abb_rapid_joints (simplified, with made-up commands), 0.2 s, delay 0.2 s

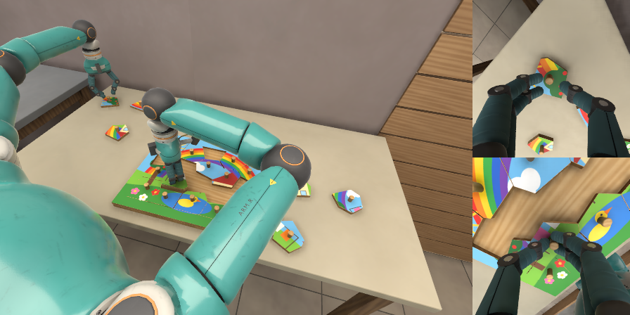R joints 126 36 -68 110 -83 97 42, 398 45 811, 1 0 -100, -50 -86 0, 2, tips 0 -10 145, 12 7 147, -12 11 147. L joints 113 91 -80 52 -78 92 -36, 558 596 807, 0 -1 -100, 91 -41 0, 24, tips 0 21 145, 12 -20 146, -12 -19 146. Torso joints 274. Base. Camera 124 -325 1325, 61 37 -70, 57 -82 6
T_ROB_R: MoveAbsJ [125.6,35.8,-68.1,109.6,-83.2,96.6,42.3], v10, fine, tool0;
T_ROB_R: g_MoveTo 2.3;
T_ROB_R: Set_thumb [0.0,-10.3,145.4];
T_ROB_R: Set_index [11.5,7.5,146.7];
T_ROB_R: Set_middle [-11.5,10.7,146.8];
T_ROB_L: MoveAbsJ [113.2,90.9,-80.4,52.3,-78.0,91.5,-36.2], v10, fine, tool0;
T_ROB_L: g_MoveTo 24.0;
T_ROB_L: Set_thumb [0.0,21.2,144.9];
T_ROB_L: Set_index [11.5,-20.5,146.1];
T_ROB_L: Set_middle [-11.5,-19.3,146.5];
Set_torso [273.9];
Set_base [0.0,0.0,0.0];

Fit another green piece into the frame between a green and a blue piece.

T_ROB_R: MoveAbsJ [124.8,35.6,-68.8,110.2,-84.2,95.9,42.7], v20, fine, tool0;
T_ROB_R: g_MoveTo 0.0;
T_ROB_R: Set_thumb [0.0,-9.1,144.9];
T_ROB_R: Set_index [11.5,6.7,146.2];
T_ROB_R: Set_middle [-11.5,9.7,146.1];
T_ROB_L: MoveAbsJ [110.5,91.0,-80.5,53.7,-76.9,88.7,-35.7], v60, fine, tool0;
T_ROB_L: g_MoveTo 12.2;
T_ROB_L: Set_thumb [0.0,14.9,144.9];
T_ROB_L: Set_index [11.5,-14.4,146.2];
T_ROB_L: Set_middle [-11.5,-11.7,146.5];
